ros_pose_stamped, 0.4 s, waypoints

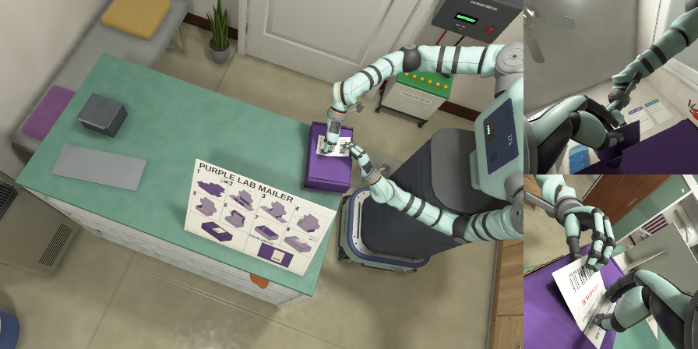R 530 -15 966, 14 3 -99, 0 100 3, 30, tips 12 18 105, 18 61 105, 4 61 105. L 457 -13 983, 75 -62 -24, -31 -1 -95, 9, tips 12 -29 105, 17 -51 105, 4 -50 105. Base. Camera 751 610 2101, -1 -39 -92, -99 -15 8
right_pose: {position: {x: 0.5297, y: -0.0149, z: 0.9661}, orientation: {x: 0.002, y: 0.997, z: 0.016, w: 0.072}}
right_gripper: {position: 0.0302}
right_thumb: {thumb_x: 0.0125, thumb_y: 0.0182, thumb_z: 0.1047}
right_index: {index_x: 0.0176, index_y: 0.0610, index_z: 0.1053}
right_middle: {middle_x: 0.0036, middle_y: 0.0612, middle_z: 0.1049}
left_pose: {position: {x: 0.4570, y: -0.0132, z: 0.9827}, orientation: {x: -0.405, y: 0.675, z: -0.582, w: 0.205}}
left_gripper: {position: 0.0090}
left_thumb: {thumb_x: 0.0122, thumb_y: -0.0285, thumb_z: 0.1048}
left_index: {index_x: 0.0174, index_y: -0.0507, index_z: 0.1048}
left_middle: {middle_x: 0.0041, middle_y: -0.0496, middle_z: 0.1052}
base: {forward: 0.0000, left: 0.0000, turn_left: 0.000}

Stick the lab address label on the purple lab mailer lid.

right_pose: {position: {x: 0.5308, y: -0.0158, z: 0.9589}, orientation: {x: 0.002, y: 0.997, z: 0.020, w: 0.071}}
right_gripper: {position: 0.0310}
right_thumb: {thumb_x: 0.0135, thumb_y: 0.0170, thumb_z: 0.1055}
right_index: {index_x: 0.0177, index_y: 0.0609, index_z: 0.1053}
right_middle: {middle_x: 0.0036, middle_y: 0.0613, middle_z: 0.1050}
left_pose: {position: {x: 0.4345, y: -0.0135, z: 0.9849}, orientation: {x: -0.405, y: 0.675, z: -0.582, w: 0.204}}
left_gripper: {position: 0.0172}
left_thumb: {thumb_x: 0.0127, thumb_y: -0.0232, thumb_z: 0.1038}
left_index: {index_x: 0.0174, index_y: -0.0529, index_z: 0.1053}
left_middle: {middle_x: 0.0041, middle_y: -0.0532, middle_z: 0.1052}
base: {forward: 0.0000, left: -0.0001, turn_left: 0.000}
